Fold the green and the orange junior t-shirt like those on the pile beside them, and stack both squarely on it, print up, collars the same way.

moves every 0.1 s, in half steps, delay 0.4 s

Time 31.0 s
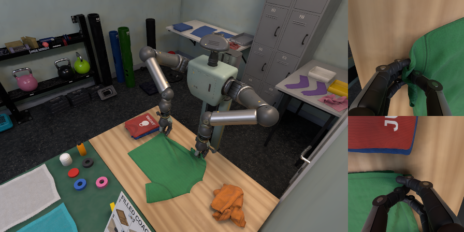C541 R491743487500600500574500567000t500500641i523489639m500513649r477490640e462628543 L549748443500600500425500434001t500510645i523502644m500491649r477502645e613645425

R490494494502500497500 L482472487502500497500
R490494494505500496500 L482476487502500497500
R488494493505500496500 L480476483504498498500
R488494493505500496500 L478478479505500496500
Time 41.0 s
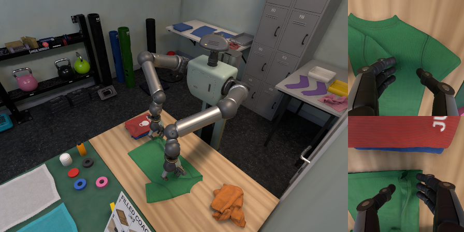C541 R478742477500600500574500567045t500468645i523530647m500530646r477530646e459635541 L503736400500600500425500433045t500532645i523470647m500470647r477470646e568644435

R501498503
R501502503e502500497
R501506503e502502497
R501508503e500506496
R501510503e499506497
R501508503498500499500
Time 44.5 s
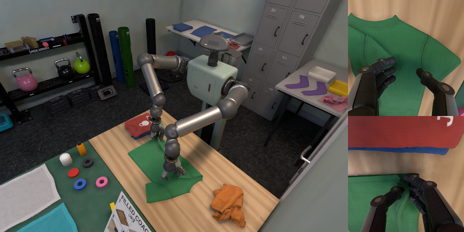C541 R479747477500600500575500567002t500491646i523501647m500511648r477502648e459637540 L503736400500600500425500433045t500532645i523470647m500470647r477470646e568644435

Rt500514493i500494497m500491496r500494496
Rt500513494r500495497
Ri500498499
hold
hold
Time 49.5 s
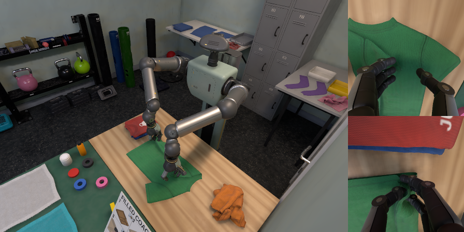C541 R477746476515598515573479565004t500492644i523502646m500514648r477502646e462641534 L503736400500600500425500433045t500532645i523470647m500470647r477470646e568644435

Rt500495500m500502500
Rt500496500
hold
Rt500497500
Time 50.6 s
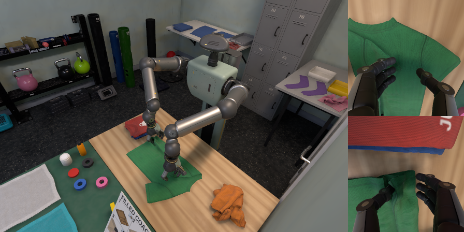C541 R477746476514598514573480565046t500467645i523530647m500531646r477530646e462641534 L503736400500600500425500433045t500532645i523470647m500470647r477470646e568644435

R495498497493500507500t500501500
R493496496493500507500
R493496496494500506500
R493498493494500506500t500501500
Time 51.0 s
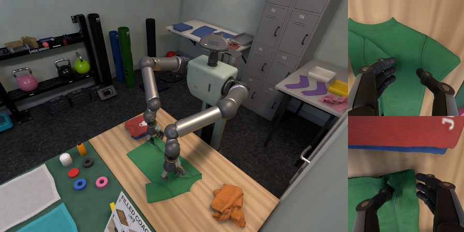C541 R476746475511599511574485566047t500466645i523530647m500531646r477530646e461640536 L503736400500600500425500433045t500532645i523470647m500470647r477470646e568644435

R493498493494500506500
R489498491494500506500
R486498489495500504500
R483498485496500502500
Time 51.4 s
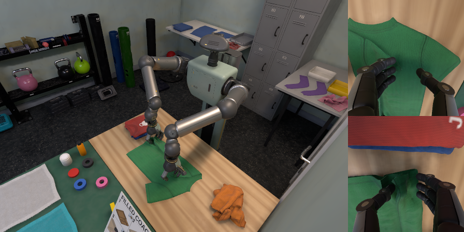C541 R475746474506600506574491567046t500467645i523530647m500531646r477530646e461639536 L503736400500600500425500433045t500532645i523470647m500470647r477470646e568644435

R482498484496500502500
R480498483
R482498484498500503500
R483496485498500503500
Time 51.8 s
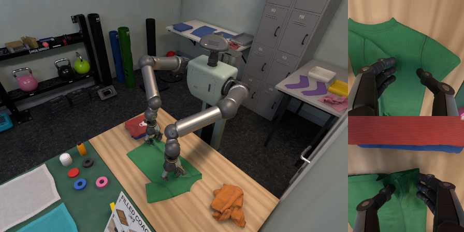C541 R472746471502600502574497567046t500467645i523530647m500531646r477530646e461639536 L503736400500600500425500433045t500532645i523470647m500470647r477470646e568644435

R485496486
R486492489
R486488489
R486484489
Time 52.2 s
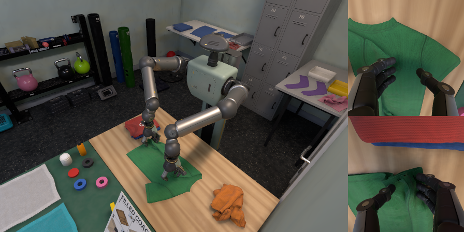C541 R467746467500600501574499567046t500467645i523530647m500531646r477530646e463640534 L503736400500600500425500433045t500532645i523470647m500470647r477470646e568644435

R487482490
R487480490
R487478490
R489476491
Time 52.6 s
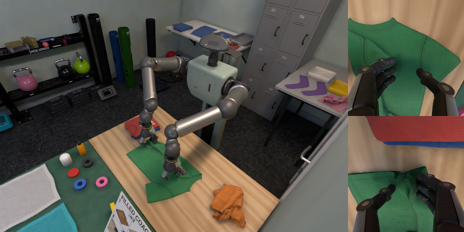C541 R464744463500600501574499567046t500467645i523530647m500531646r477530646e464640533 L503736400500600500425500433045t500532645i523470647m500470647r477470646e568644435

R491478495499500502500e503506495
R494484499
R496490500
hold
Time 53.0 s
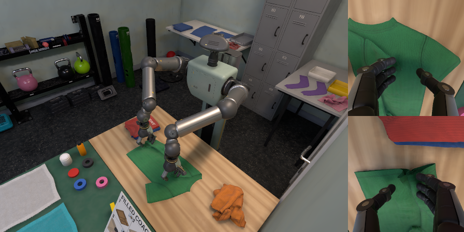C541 R461740461500600501574499567046t500467645i523530647m500531646r477530646e466639532 L503736400500600500425500433045t500532645i523470647m500470647r477470646e568644435

hold
hold
R501498503
hold
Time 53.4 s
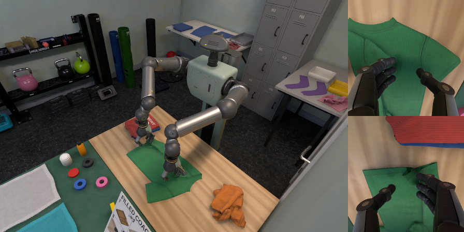C541 R460737460500600500574500567046t500467645i523530647m500531646r477530646e466639532 L503736400500600500425500433045t500532645i523470647m500470647r477470646e568644435

R505502508495500504500
R510506511490500508500
R514510516485500512500
R517512518483500516500
R516512519483500516500
R516510517484500514500
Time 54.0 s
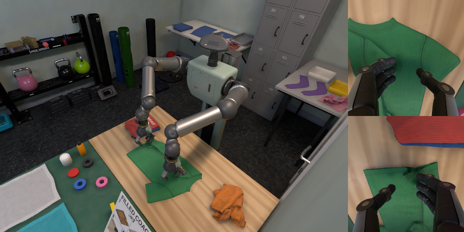C541 R461737460498600498574503567046t500467645i523530647m500531646r477530646e464638534 L503736400500600500425500433045t500532645i523470647m500470647r477470646e568644435

R512508512488500509500
R508504510491500506500
R506502506
hold
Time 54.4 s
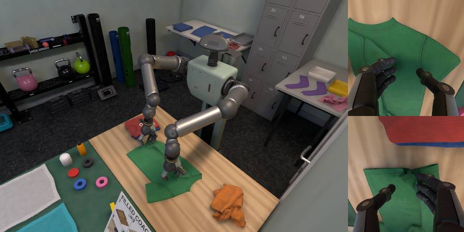C541 R463740463486598486573519566046t500467645i523531647m500531646r477530646e459637540 L503736400500600500425500433045t500532645i523470647m500470647r477470646e568644435

hold
hold
hold
R501502503
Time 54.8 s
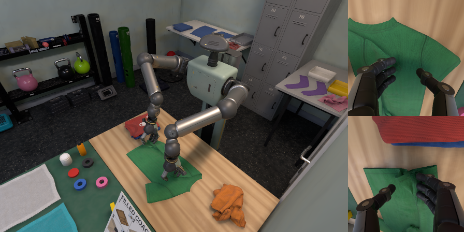C541 R465741464482597481572526564046t500467645i523531647m500531646r477530646e458637541 L503736400500600500425500433045t500532645i523470647m500470647r477470646e568644435

R501508503
R501510503
R501510503
R501510503
R500510504
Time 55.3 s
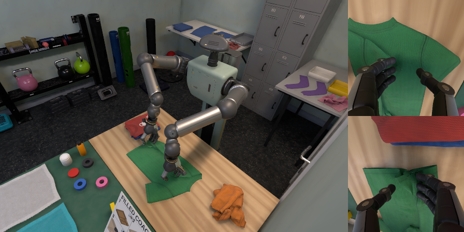C541 R465742464482597481572526564046t500467645i523531647m500531646r477530646e458638541 L503736400500600500425500433045t500532645i523470647m500470647r477470646e568644435

R500510504
R501512503
R501496503
Rr500501501
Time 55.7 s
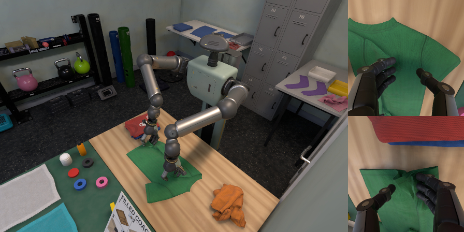C541 R465745464482597481572526564046t500467645i523531647m500531646r477530646e458639541 L503736400500600500425500433045t500532645i523470647m500470647r477470646e568644435

R499500502
hold
hold
hold
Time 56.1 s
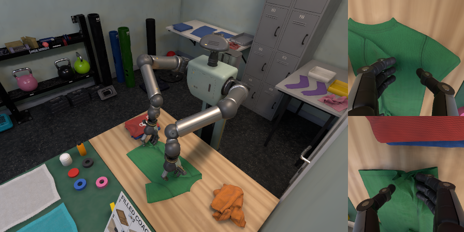C541 R465745465483597481572525564045t500467645i523530647m500530646r477530646e458639541 L503736400500600500425500433045t500532645i523470647m500470647r477470646e568644435

Rr500501500
R504500505
R509500508
R513500510m500501501r500502501
R513500510
R512502512
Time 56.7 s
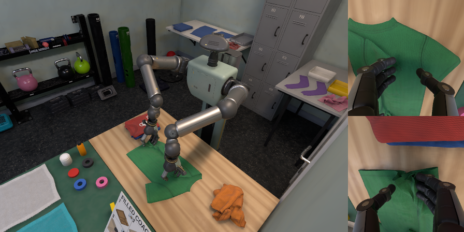C541 R465745465482597481572526564045t500467645i523530647m500530646r477530646e458639541 L503736400500600500425500433045t500532645i523470647m500470647r477470646e568644435

R512502512
R512502512r500503500
R513504510
R511502509
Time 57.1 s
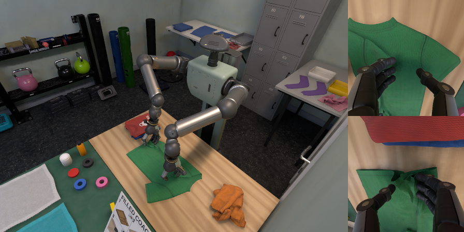C541 R467745466482597481572526564045t500467645i523530647m500530647r477530647e457639541 L503736400500600500425500433045t500532645i523470647m500470647r477470646e568644435

R513502510502500501500r500504501
R512502512m500502500
R511502509
R507502507m500503500
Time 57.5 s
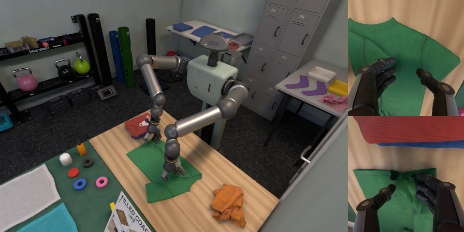C541 R469745468482597481572526564044t500467645i523530647m500530647r477530646e457639542 L503736400500600500425500433045t500532645i523470647m500470647r477470646e568644435

hold
hold
Rr500502500
R501494503i500501500m500503500
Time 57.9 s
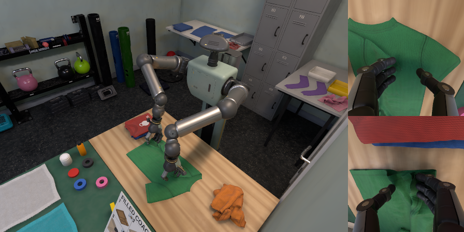C541 R471745470482597482572526564044t500467645i523530647m500529647r477531647e457639541 L503736400500600500425500433045t500532645i523470647m500470647r477470646e568644435

R501488503501500498500
R502482501503500495500m500502500r500501500
R500474500506500494500m500499500r500499500
R497472498507500493500r500498500
R493476496510500492500m500498500
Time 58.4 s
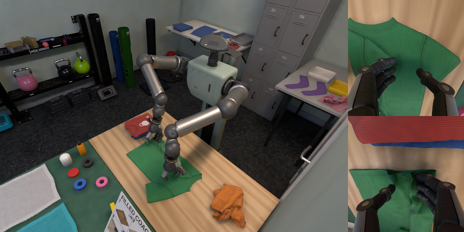C541 R471745470482597482572525564046t500467645i523530647m500531646r477532647e457638542 L503736400500600500425500433045t500532645i523470647m500470647r477470646e568644435

R486480492510500492500
R483482485508500491500
R478484482508500491500
R471488478510500492500
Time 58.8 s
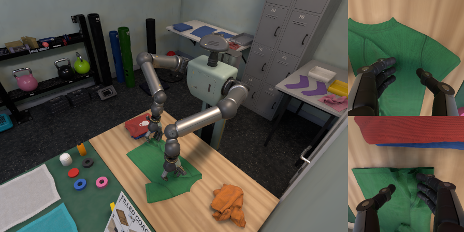C541 R471740470487598487573519565046t500467645i523531647m500532646r477531647e458636542 L503736400500600500425500433045t500532645i523470647m500470647r477470646e568644435

R469490474509500494500
R471492475507500493500
R475494480506500494500
R481498486504500498500
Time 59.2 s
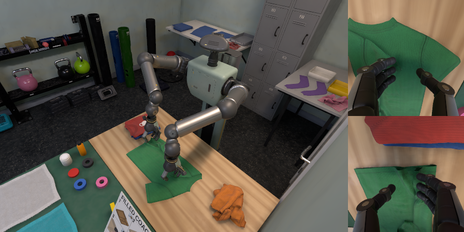C541 R467736466494600494574509566046t500467645i523531647m500531646r477531647e461637539 L503736400500600500425500433045t500532645i523470647m500470647r477470646e568644435

R488498493501500498500
hold
R499498502500500500500
hold
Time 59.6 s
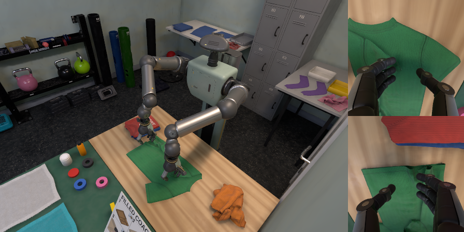C541 R461735461499600499575501567046t500467645i523531647m500531646r477531647e465639533 L503736400500600500425500433045t500532645i523470647m500470647r477470646e568644435

hold
B503500500
B511500500
B523500500
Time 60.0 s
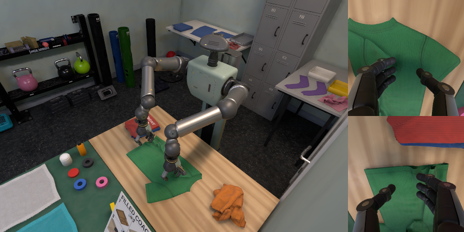C541 R460735460500600500574500567046t500467645i523531647m500531646r477531647e465639532 L503736400500600500425500433045t500532645i523470647m500470647r477470646e568644435

B533500499
B541500499
B542500499
B539500500
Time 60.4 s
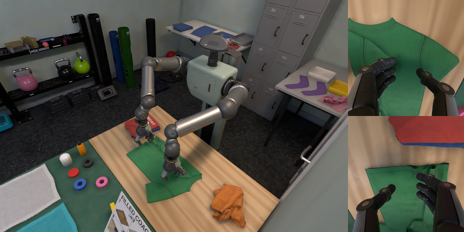C541 R459735458500600499574501567046t500467645i523531647m500531646r477531647e462640529 L501735398500600500425500433045t500532645i523470647m500470647r477470646e564644432

B531500500
B522500500
B509500500
hold
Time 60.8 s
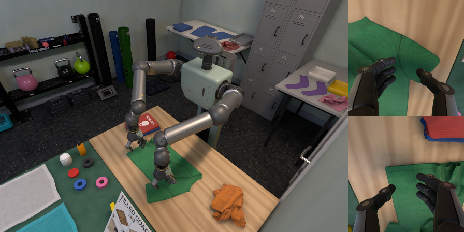C541 R445736445500600500575500566046t500467645i523531647m500531646r477531647e449640516 L488737385501600500425501434045t500532645i523470647m500470647r477470646e552644419

hold
hold
hold
hold
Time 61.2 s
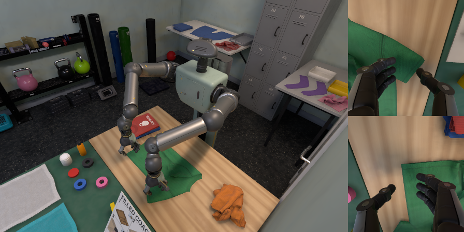C541 R440736439500600500575500567046t500467645i523531647m500531646r477531647e445639513 L483736379500600500425500434045t500532645i523470647m500470647r477470646e548644415

hold
hold
hold
hold
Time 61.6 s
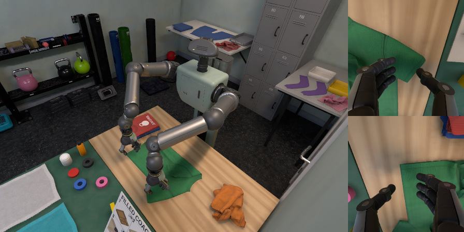C541 R440735440500600500575500567046t500467645i523531647m500531646r477531647e446639512 L483736380500600500425500434045t500532645i523470647m500470647r477470646e548644415

R502504508i500499500m500499500r500499500 L497504501m500499500r500499501
R503510514500498500500t500504500i500496500m500496500r500495500 L493510496500498500500
R505516519i500495500m500495500 L490516494r500499500
R505520519500498500500t500505500i500495500r500496500 L488520493500498500500
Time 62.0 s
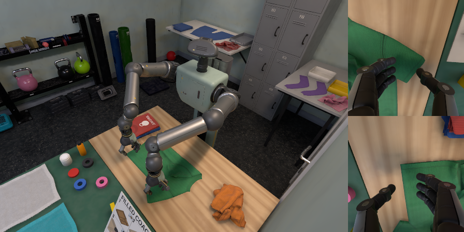C541 R440735440500600500575500567046t500467645i523531647m500531646r477531647e445639512 L483736380500600500425500434045t500532645i523470647m500470647r477470646e548644415

R506524518500498500500t500501500i500499500m500499500r500499500 L491524495500498500500
R507524516500498500500t500505499i500498499m500498499r500497499 L495524497500496500500
R505522510500498500500t500502500i500499500m500499500r500499500 L497522501
R505518508500498500500t500503500i500498500m500499500r500498500 L499518502
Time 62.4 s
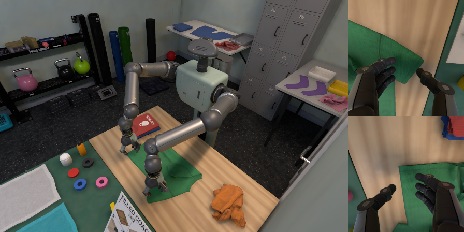C541 R441738443500600500574500567039t500470645i523527647m500527646r477527647e443640514 L481739378500600500426500433045t500532645i523470647m500469647r477469647e544648416

R501514506t500500501i500500501r500500501 L502512501
R501510503 L503510502
R501506503r500501500
hold
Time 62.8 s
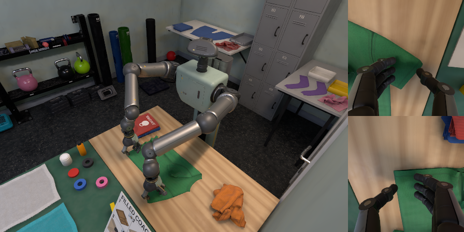C541 R442743445500600500573500569034t500473644i523525646m500525646r477525646e441643515 L480744378500600501427501431045t500532645i523470647m500469647r477469647e542652416

hold
hold
R501500503 L501500503
R501502503 L501504503
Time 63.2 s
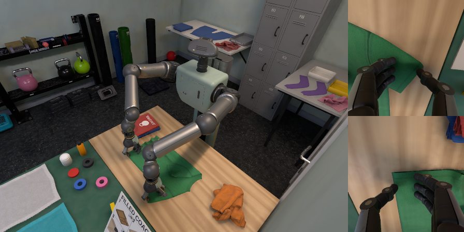C541 R442746445500600500573500569034t500473645i523525647m500525646r477525647e441644515 L480746377500600500427501431045t500532645i523470647m500469647r477469647e542652416

R501506503 L502506504
R501506503 L502506504
R502506501 L502506504
R502506501 L501506503
R501506503 L501506503
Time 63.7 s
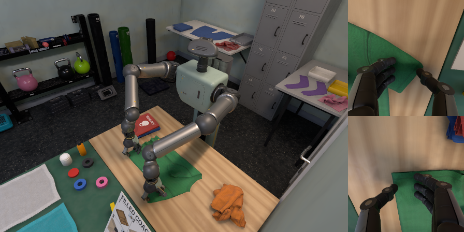C541 R442746445500600500573500569034t500473645i523525647m500525646r477525647e441644515 L480747377500600500427501431045t500532645i523470647m500469647r477469647e542653416

R501498503 L502498504
Lt500501500
hold
hold
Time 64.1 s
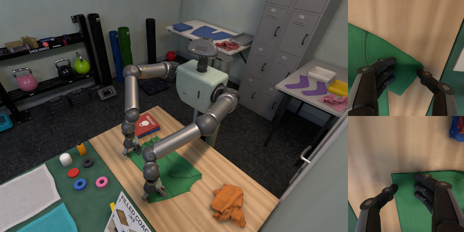C541 R442748445500600500573500569034t500473645i523525647m500525646r477525647e441645514 L480748377500600500427500431045t500532645i523469647m500469647r477469647e541654416

Ri500500499
Li500499500
hold
R501500503 L501500503
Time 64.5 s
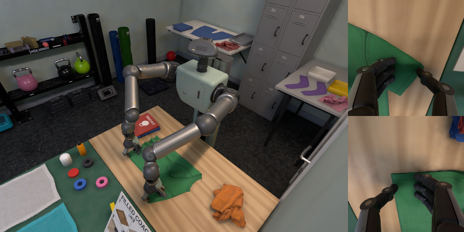C541 R442747445500600500573500569034t500473645i523525647m500525646r477525647e441645514 L480748377500600500427500431046t500532645i523469647m500469647r477469647e542654416

R501502503i500500501 L501502503
R501504503
L502502504t500501500
R501504503 L503504502
hold
Rm500501501 Li500499500
L501504503
hold
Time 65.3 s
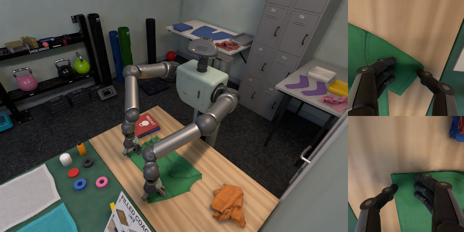C541 R442748445500600500573500569034t500473645i523525647m500525646r477525646e441645514 L480748377500600500427500431046t500533645i523469647m500469647r477469646e541654416

Lm500501500
hold
Rt500504500i500497500m500497500r500497500 L502504504t500497500i500503500m500503500r500503500
R502504504t500506500i500495500m500495500r500495500 L504504505t500495500i500505500m500505500r500505500
R506504506m500495500 L507504507m500505500
R506504506t500506500i500495500m500495500r500495500 L507504507t500495500i500505500m500505500r500505500
R506504506t500506499i500496500m500495500r500496500 L507504507t500495500i500504500m500505500r500505500
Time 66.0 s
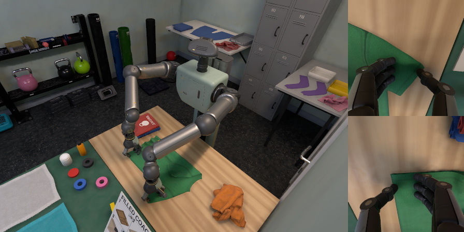C541 R442748445500600500573500569033t500474645i523525647m500524647r477525646e441645514 L480748377500600500427500431045t500532645i523469646m500469647r477469646e541654416

R506504506t500506499i500496500m500496500r500496500 L507504507t500495500i500504500m500505500r500505500
R505504508t500506499i500496500m500496500r500496500 L507504507t500495500i500504500m500505500r500505500
R505502508t500505500i500496500m500496500r500496500 L507504507t500495500i500504500m500505500r500505500
R504502505i500497501m500496501r500497501 L507504507t500495500i500504500m500505500r500505500
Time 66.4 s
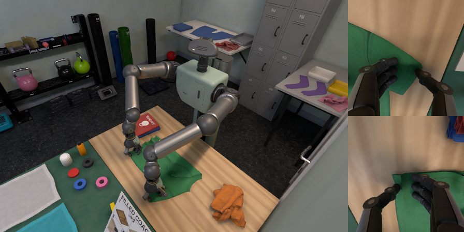C541 R443748446500600500573500569020t500480645i523519646m500518646r477519646e441645515 L481748378500600500427500431035t500528645i523475646m500475647r477475646e543653415

R504504505t500504501i500497501m500496501r500497501 L507504507t500495500i500504500m500505500r500505500
R506504506t500504500i500496500m500496500r500496500 L506504509t500495500i500504500m500505500r500505500
R507504507t500505500i500496500m500495500r500496500 L506504506t500496500i500503501m500505500r500505500
R505504508t500506499i500496500m500495500r500496500 L507504507t500496500i500503501m500505500r500505500
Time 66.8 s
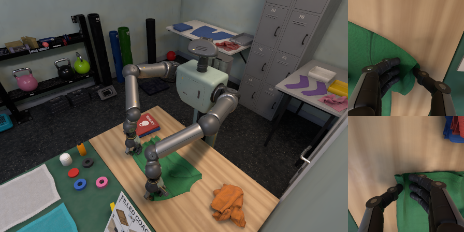C541 R444748447500600500573500569010t500486645i523514646m500513646r477514646e440645516 L482748379500600500427500431025t500523645i523480646m500480646r477481646e545653414

R505502508t500506500i500496501r500496501 L507504507t500496500i500504500m500505500r500505500
R506504506t500501499i500496500m500495500r500496500 L507504507t500496500i500504500m500505500r500505500
R504504505i500496500m500495500r500495500 L507504507t500496500i500504500m500505500r500505500
Ri500495500m500494500r500495500 L507504507t500496500i500504500m500505500r500505500
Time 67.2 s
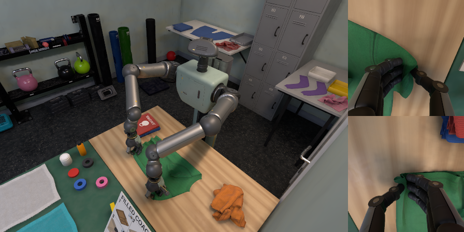C541 R445748448500600500573500569003t500488645i523509646m500509647r477509646e439645516 L483748380500600500427500431015t500518645i523485646m500486646r477486646e546652413

Rt500502499m500494500r500495500 L507504507t500496500i500504500m500505500r500505500
Rt500502499i500496500m500500499r500496500 L506504506t500496500i500504500m500505500r500505500
R499502502t500507497i500499499m500497498r500499499 L504504505t500496500i500503501m500505500r500505500
Rt500511496i500497498m500495498r500497498 Lt500501500i500504501m500506500r500505500
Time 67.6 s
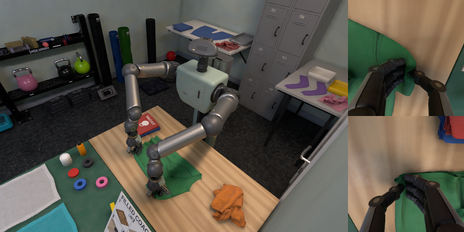C541 R446748449500600500573500569001t500487646i523504646m500505647r477504647e439644517 L484748381500600500427500431005t500514644i523490646m500492646r477492647e548652413

Rt500514494i500496497m500492497r500496497 Li500504501m500502500r500504500
R502504501i500497498 Li500506500m500501499
Rt500512495i500498499r500498499 Lt500495498i500501499m500504498r500502499
Lt500491497i500502498m500506498r500503498
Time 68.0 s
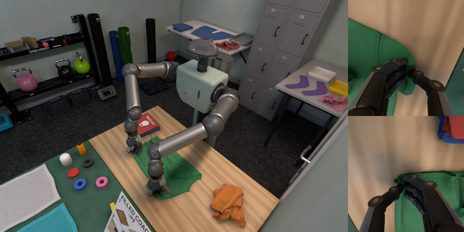C541 R445748448500600500573500569000t500488645i523502646m500505647r477501646e439644517 L484748382500600500427500431002t500514645i523494647m500494648r477497647e549651412

Lt500487495i500503497m500508497r500505497
hold
Li500502499
hold
hold
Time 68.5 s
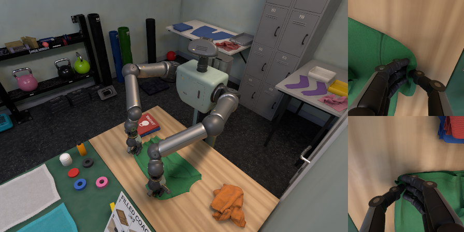C541 R445748448500600500573500569000t500489645i523499644m500506647r477498644e439644517 L484748382500600500427500431001t500514645i523500645m500494647r477501645e549651412

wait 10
R502498504499500502500 L504494505499498502500
R504494505496500502500 L506482509496498502500
R507488507495500504500 L512468512495500504500
R508482510493498507500 L517456515494500506500
R509482508491498506500 L517456518494500506500
R509486508491500506500 L518460520494500506500
